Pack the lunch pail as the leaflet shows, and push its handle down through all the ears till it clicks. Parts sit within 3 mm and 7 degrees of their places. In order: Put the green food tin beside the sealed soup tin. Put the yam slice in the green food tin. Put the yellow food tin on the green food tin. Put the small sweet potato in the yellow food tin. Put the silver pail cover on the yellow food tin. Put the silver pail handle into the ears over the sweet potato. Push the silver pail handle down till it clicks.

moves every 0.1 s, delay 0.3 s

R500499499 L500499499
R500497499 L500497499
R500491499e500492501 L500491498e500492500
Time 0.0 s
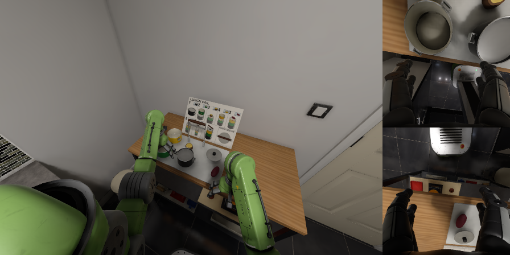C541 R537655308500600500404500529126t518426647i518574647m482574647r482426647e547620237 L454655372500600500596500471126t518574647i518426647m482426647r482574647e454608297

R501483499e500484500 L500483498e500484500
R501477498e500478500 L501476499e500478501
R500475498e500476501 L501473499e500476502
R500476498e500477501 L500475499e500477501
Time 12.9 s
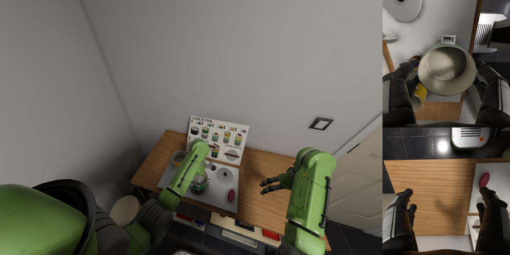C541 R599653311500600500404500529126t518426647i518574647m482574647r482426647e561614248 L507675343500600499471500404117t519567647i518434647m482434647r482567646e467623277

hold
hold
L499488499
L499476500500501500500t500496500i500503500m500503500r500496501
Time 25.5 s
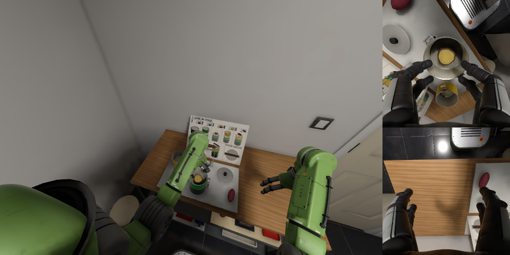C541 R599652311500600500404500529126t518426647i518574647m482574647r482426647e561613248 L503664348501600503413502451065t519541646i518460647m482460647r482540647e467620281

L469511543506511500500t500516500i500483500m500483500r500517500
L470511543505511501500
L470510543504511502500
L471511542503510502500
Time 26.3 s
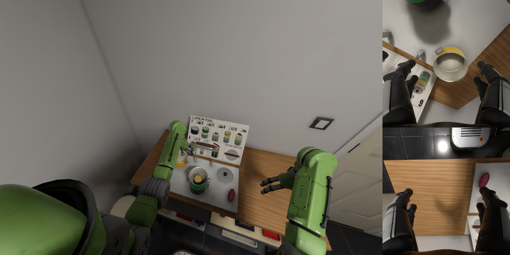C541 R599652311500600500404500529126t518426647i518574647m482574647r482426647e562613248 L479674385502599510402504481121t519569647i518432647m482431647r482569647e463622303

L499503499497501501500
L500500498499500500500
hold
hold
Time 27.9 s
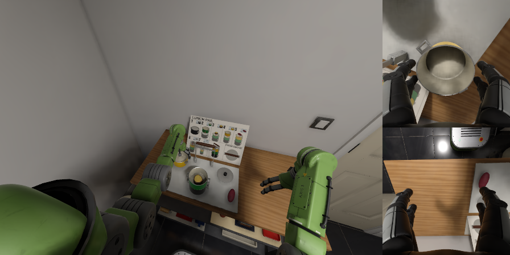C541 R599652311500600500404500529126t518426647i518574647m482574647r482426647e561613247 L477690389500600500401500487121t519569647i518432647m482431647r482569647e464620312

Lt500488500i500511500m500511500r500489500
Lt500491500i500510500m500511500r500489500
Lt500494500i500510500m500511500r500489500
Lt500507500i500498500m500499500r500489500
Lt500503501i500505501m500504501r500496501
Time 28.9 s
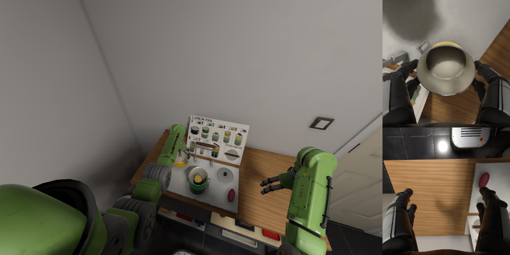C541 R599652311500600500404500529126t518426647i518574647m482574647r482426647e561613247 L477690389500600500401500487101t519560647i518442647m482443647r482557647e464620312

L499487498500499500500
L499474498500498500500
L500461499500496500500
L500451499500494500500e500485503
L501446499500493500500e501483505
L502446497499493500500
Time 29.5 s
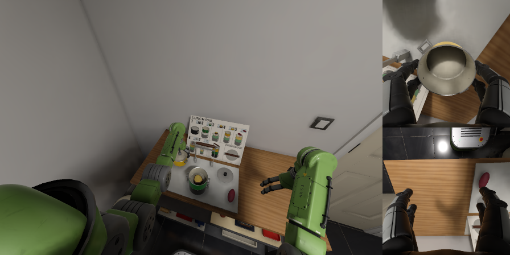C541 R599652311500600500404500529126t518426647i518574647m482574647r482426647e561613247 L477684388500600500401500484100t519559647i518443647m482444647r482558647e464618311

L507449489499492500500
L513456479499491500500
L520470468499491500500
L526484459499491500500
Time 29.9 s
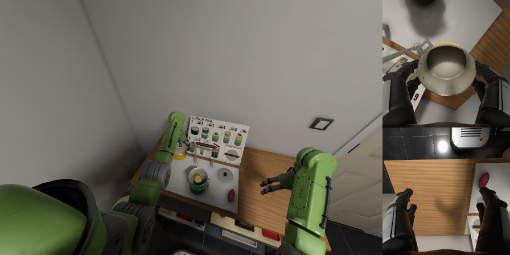C541 R599653311500600500404500529126t518426647i518574647m482574647r482426647e561613247 L478662388500600501403500474100t519559647i518443647m482444647r482558647e464611311

L529495455499492500500
L529501454499492500500
L529504454499493500500
L529504455499493500500
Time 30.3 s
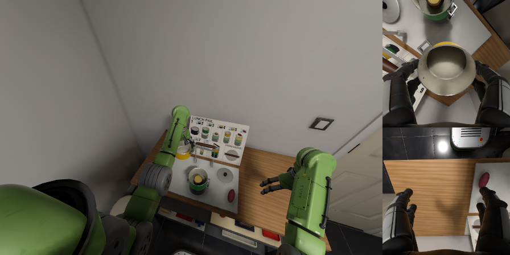C541 R599653311500600500404500529126t518426647i518574647m482574647r482426647e561613247 L485652376500600501407500463100t519559647i518443647m482444647r482558647e467609302

L528504457499493499500
L526504460499494499500e502504476
Re501500501 L519505469499495500500e502508485
L512506481499497500500
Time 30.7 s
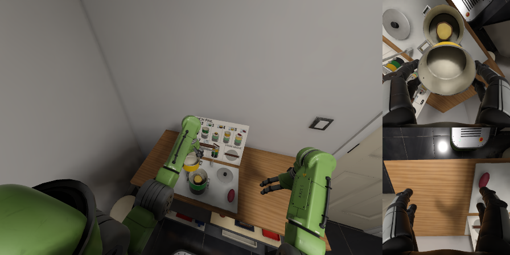C541 R599653311500600500404500529126t518426647i518574647m482574647r482426647e561613248 L498653357499600501412500453100t519559647i518443647m482444647r482558647e468611288

L506504491
L502501496499499499500
hold
L499499498
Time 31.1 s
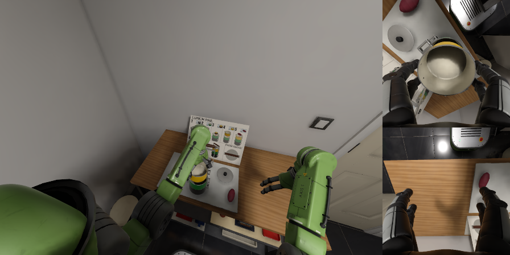C541 R599652311500600500404500529126t518426647i518574647m482574647r482426647e561613248 L506655344499600501416500446100t519559647i518443647m482444647r482558647e469613280

L499499498
hold
L499500499
L499504499500501500500
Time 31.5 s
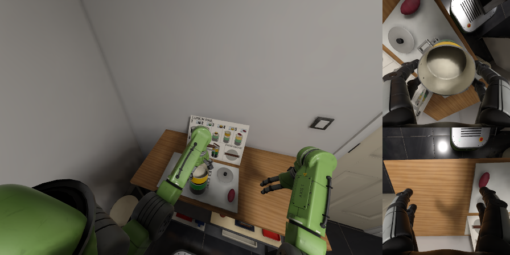C541 R599652311500600500404500529126t518426647i518574647m482574647r482426647e561613247 L507656343500600500416500445100t519559647i518443647m482444647r482558647e469613279

L499508499
L499508499
L499507499
L499503499
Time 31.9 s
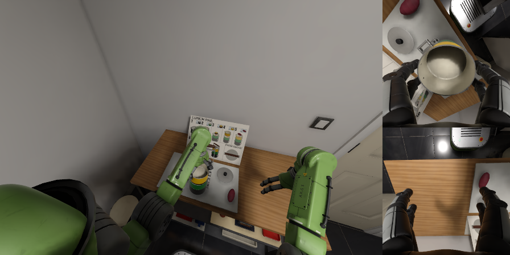C541 R599652311500600500404500529126t518426647i518574647m482574647r482426647e561613248 L507657343500600500416500446100t519559647i518443647m482444647r482558647e469614279

hold
hold
L500500499t500497501i500506501m500506501r500492501
Lt500499500i500500501m500500501r500500501
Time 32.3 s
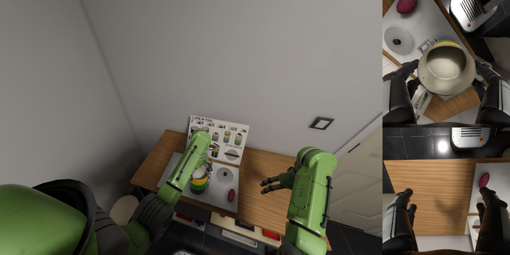C541 R599652311500600500404500529126t518426647i518574647m482574647r482426647e561613248 L507660343500600500416500446100t519559647i518443647m482444647r482558647e468616278

Lt500501500i500499500m500499500r500501500
Lt500502500i500499500m500499500r500501500
Lt500502500i500498500m500498500r500502500
Lt500503500i500497500m500497500r500502500
Lt500507500i500491500m500490500r500509500
Lr500507500
Lt500504499
hold
Lt499500499
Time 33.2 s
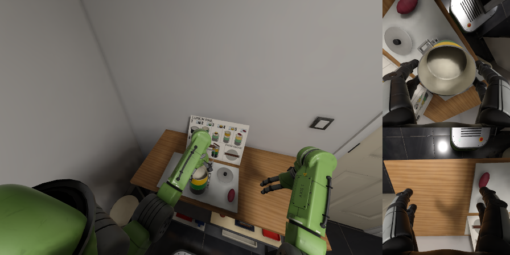C541 R599652311500600500404500529126t518426647i518574647m482574647r482426647e561613248 L507660343500600500416500446111t519564647i518437647m482438647r482563647e468616279

hold
hold
hold
L499487499
L502474498500501500500t500497500i500502499m500502499r500497500
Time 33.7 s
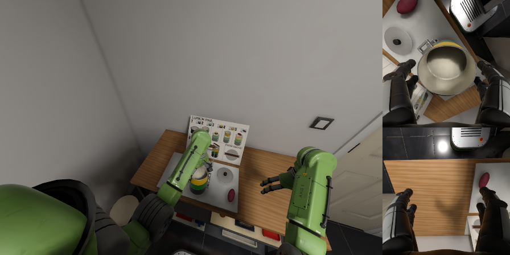C541 R599652311500600500404500529126t518426647i518574647m482574647r482426647e561613248 L507660343500600500416500446120t518568646i518432647m482432647r482568647e468616279

L516472493500506500500t500491500i500507499m500507499r500492500e509484505
L532476488500512500500t500488500i500511500m500511500r500488500e516486506
L544486485500516500500t500490500i500512500m500512500r500489500e521490506
L551496483500518500500t500494500i500512500m500512500r500489500e525496506
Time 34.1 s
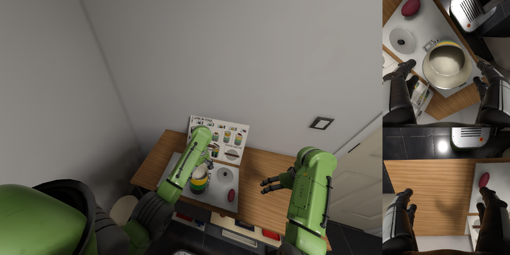C541 R599652311500600500404500529126t518426647i518574647m482574647r482426647e562613248 L510652342500600500414500449114t518565646i518435647m482435647r482565647e470611279

Re501500501 L553501482500519500500t500496500i500512500m500512500r500488500e527499506
L552501482500520499500t500496500i500512500m500512500r500488500e528495505
L548504483500520499500t500494500i500512500m500512500r500488500
L544508484500519499500t500492500i500512500m500512500r500488500
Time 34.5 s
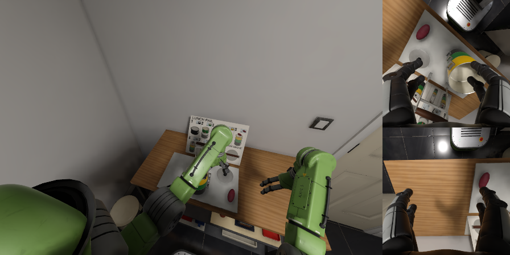C541 R599653311500600500404500529126t518426647i518574647m482574647r482426647e561613248 L528649336499600500405499470091t518554647i518447647m482448647r482553647e477608281

L536516486500519499500t500491500i500512500m500512500r500488500
L527525490500519499500t500491500i500505500m500505500r500495500
L517536494500520498500t500491500i500505500m500505500r500495500
L510544496500520498500t500489500
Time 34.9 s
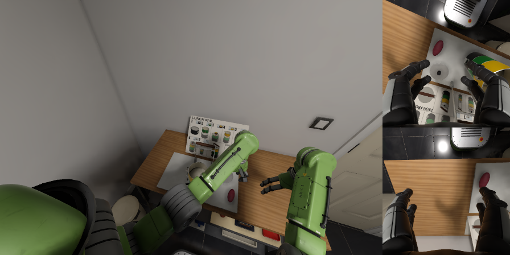C541 R599653311500600500404500529126t518426647i518574647m482574647r482426647e561613248 L551653329498600500400498503066t518545646i518463647m482463647r482536647e492608283

L503549498501519499500t500498500i500507499m500507499r500493499
L499549500501517499500t500499500i500501500m500501500r500499500
L497540500500514499500t500499500i500501500m500501500r500499500
L497527500501510499500t500494499i500504499m500504499r500496499
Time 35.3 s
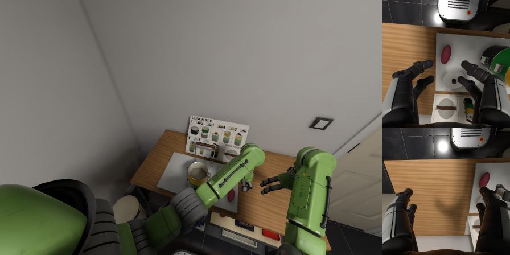C541 R599653311500600500404500529126t518426647i518574647m482574647r482426647e561613248 L557671327499600500405499532050t518534647i518468647m482468647r482531647e494618283

L498515500501505499500t500498500i500499500m500499500r500502500
L498506499t500498500r500502500
L498501500
L498500500500500499500
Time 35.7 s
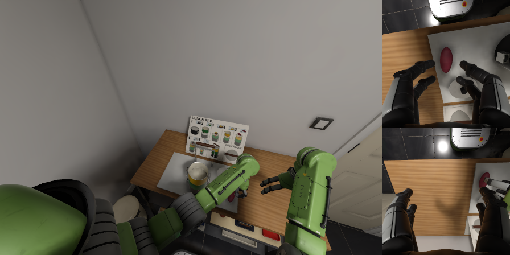C541 R599653311500600500404500529126t518426647i518574647m482574647r482426647e561613247 L556684327499600500411499546044t518532646i518471646m482471646r482528646e494623282

hold
Lm500499500
L499501499
L499509499
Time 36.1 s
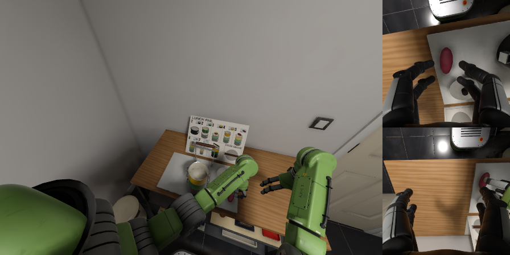C541 R599653311500600500404500529126t518426647i518574647m482574647r482426647e561613248 L556685327500600500411500546047t518532646i518469646m482469646r482531646e493624282

L498518500500501500500
L498523500
L498523500
L499521500
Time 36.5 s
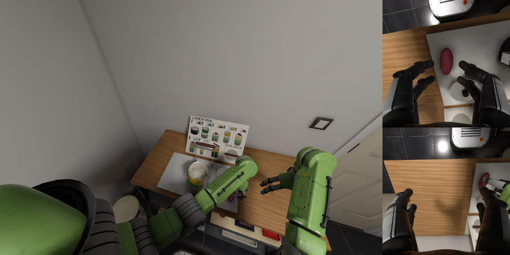C541 R599653311500600500404500529126t518426647i518574647m482574647r482426647e561613248 L556687327500600500411500546047t518532646i518469646m482468646r482531646e493624282

L499517499
L498509499
L499502499501500499500
hold
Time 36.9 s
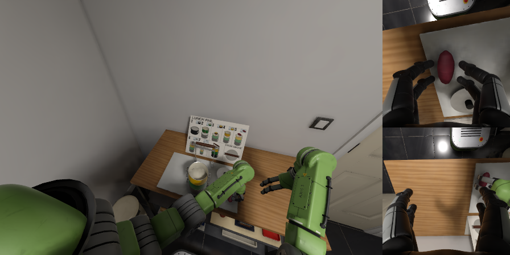C541 R599653311500600500404500529126t518426647i518574647m482574647r482426647e561613248 L556697327499600500412500547047t518532646i518469646m482468646r482531646e494627283

Lt500498500i500502500m500502500r500498500
Lt500492500i500508500m500508500r500492500
Lt500489500i500512500m500512500r500488500
Lt500489500i500512500m500512500r500488500
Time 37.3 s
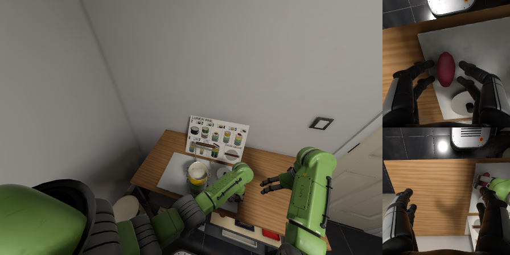C541 R599653311500600500404500529126t518426647i518574647m482574647r482426647e561613248 L556699327500600500412500547046t518531646i518469646m482468646r482531646e493628283

Lt500489500i500512500m500512500r500488500
Lt500498499i500503499m500502499r500498499
L498500499t500495498i500508497m500507497r500494497
hold
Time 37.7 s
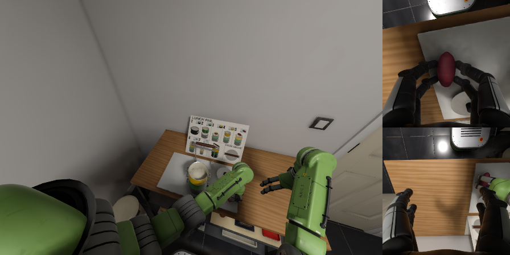C541 R599653311500600500404500529126t518426647i518574647m482574647r482426647e561613248 L556699327500600500412500547030t518523648i518476648m482477648r482522647e493628282

Lt500495498
Li500507498m500506498
hold
hold
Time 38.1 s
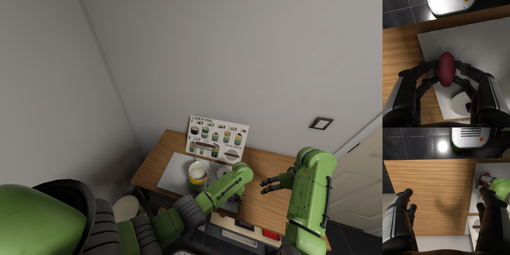C541 R599653311500600500404500529126t518426647i518574647m482574647r482426647e561613248 L556699327500600500412500547030t518523647i518477647m482477646r482523646e493628282

L499488499500502500500
L499474499500505500500
L499462500500510500500
L499456500500515500500
L499453499500518500500
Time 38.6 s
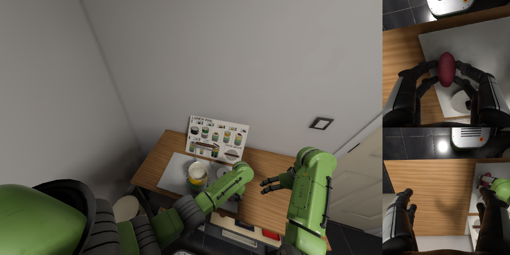C541 R599653311500600500404500529126t518426647i518574647m482574647r482426647e561613247 L556694327500600500413500550030t518523647i518477647m482477646r482522646e493627282

L499451499499520500500e505486504
L498452500499520501500e506484505
L498452501500519501500e507482505
L494456501500519501500
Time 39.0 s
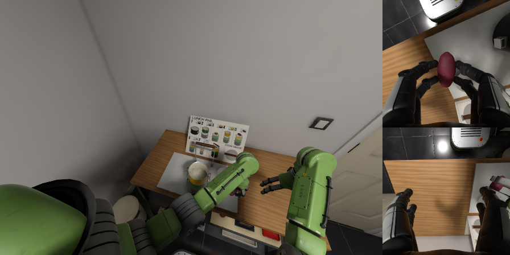C541 R599653311500600500404500529126t518426647i518574647m482574647r482426647e561613248 L556677327501600501426500567030t518523647i518477647m482477646r482522646e493623282

L489462502500520501500
L482469505499520500500
L475476507499519500500
L467483509500519501500
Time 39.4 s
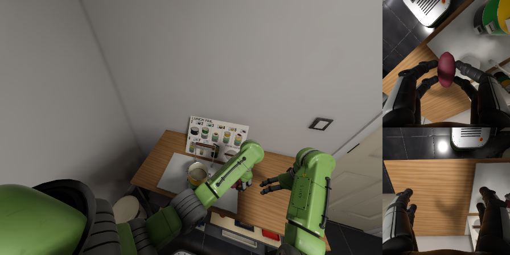C541 R599654311500600500404500529126t518426647i518574647m482574647r482426647e561613247 L554659328501600501449500586030t518523647i518477647m482477646r482522646e494618283

L462490511500520501500
L457495512499520501500
L454499513499519501500
L453500514500519500500
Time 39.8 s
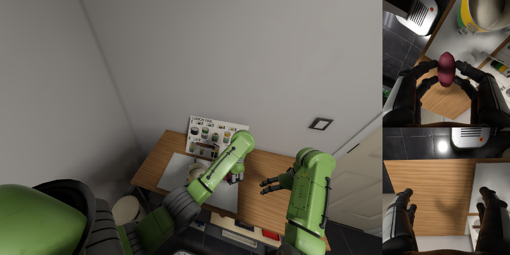C541 R599654311500600500404500529126t518426647i518574647m482574647r482426647e561613248 L541649332501600501479500598030t518523647i518477647m482477646r482522646e487614283

L453500514500519500500
L453500513500519501500
L456502512500518501500
L467511509500514501500e486504498
